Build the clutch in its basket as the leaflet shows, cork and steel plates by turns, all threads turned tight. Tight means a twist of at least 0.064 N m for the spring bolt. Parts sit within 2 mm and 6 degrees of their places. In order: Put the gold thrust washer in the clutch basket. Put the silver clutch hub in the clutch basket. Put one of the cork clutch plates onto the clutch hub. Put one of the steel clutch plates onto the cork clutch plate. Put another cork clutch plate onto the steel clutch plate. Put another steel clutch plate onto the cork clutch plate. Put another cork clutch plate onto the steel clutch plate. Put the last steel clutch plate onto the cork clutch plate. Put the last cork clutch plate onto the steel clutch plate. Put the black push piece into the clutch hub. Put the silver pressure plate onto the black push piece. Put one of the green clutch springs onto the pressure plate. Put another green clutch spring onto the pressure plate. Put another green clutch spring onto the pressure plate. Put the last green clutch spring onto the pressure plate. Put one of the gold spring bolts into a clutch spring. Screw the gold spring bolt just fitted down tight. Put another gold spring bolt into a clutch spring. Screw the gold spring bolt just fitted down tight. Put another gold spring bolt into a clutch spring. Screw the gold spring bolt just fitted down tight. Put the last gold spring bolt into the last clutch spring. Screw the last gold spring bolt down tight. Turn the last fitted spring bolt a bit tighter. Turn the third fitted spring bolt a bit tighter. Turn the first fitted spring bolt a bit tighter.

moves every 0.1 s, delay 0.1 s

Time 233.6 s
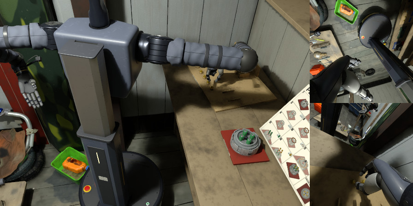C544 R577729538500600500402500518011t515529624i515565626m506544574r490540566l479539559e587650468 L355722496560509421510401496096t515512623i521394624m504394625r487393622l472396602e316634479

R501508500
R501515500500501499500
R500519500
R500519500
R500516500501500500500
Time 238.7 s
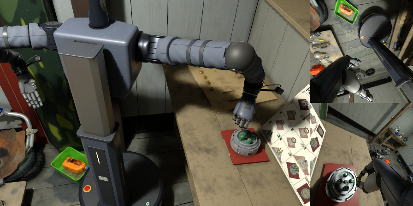C544 R594719441500600501461501408001t515534624i516556625m507545562r490542556l478542551e565617423 L355722496560509421510401496096t515512623i521394624m504394625r487393622l472396602e316634479

hold
hold
hold
hold
Ri501490497r499501499
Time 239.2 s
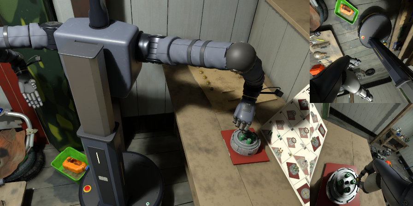C544 R594720440500600500461500408001t515534624i516556625m507545562r490542556l478542551e565617423 L355722496560509421510401496096t515512623i521394624m504394625r487393622l472396602e316634479

R500502501
R500506501499500501500
R499507500
R499506500
R500505500
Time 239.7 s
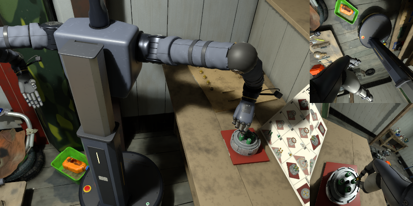C544 R594723441499600499461499408001t515535624i516557626m507545562r490543556l478542551e567618424 L355722496560509421510401496096t515512623i521394624m504394625r487393622l472396602e316634479

hold
hold
hold
R499500500501500499500
hold
R500501499
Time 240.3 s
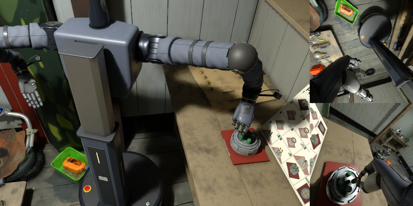C544 R594723441500600500461500408001t515535624i516557626m507545562r490543556l478542551e567618424 L355722496560509421510401496096t515512623i521394624m504394625r487393622l472396602e316634479

R500502499
R500503500
R500503501
R500502500
hold
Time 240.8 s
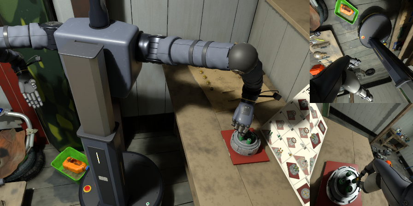C544 R594725441500600500461500408001t515535624i516557626m507545562r490543556l478542551e567619425 L355722496560509421510401496096t515512623i521394624m504394625r487393622l472396602e316634479

hold
hold
hold
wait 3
R500501499
R501502500
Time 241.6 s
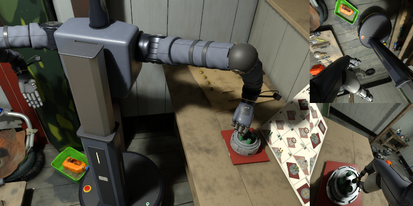C544 R594725440500600500461500408001t515534624i516556626m507545562r490543556l478542551e567619425 L355722496560509421510401496096t515512623i521394624m504394625r487393622l472396602e316634479

R501501500500502500500
R501500500500507500500
R501501500500524500500e501509497
R500501500500541500500
R500501500501548500500
